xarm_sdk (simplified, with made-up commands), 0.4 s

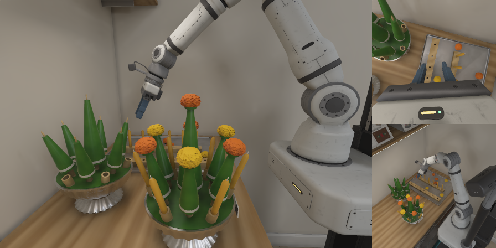R 642 -139 1008, 43 9 -90, 32 -95 6, 40. Base. Camera 441 547 1156, 3 -96 -26, -100 -4 0
arm.set_servo_cartesian([642.2, -138.8, 1007.7, 176.4, -26.0, 20.2])
arm.set_gripper_position(308)
base.move(0.0, 0.0, 0.0)

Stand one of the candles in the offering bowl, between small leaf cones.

arm.set_servo_cartesian([694.4, -215.1, 982.2, 178.7, -30.2, 19.9])
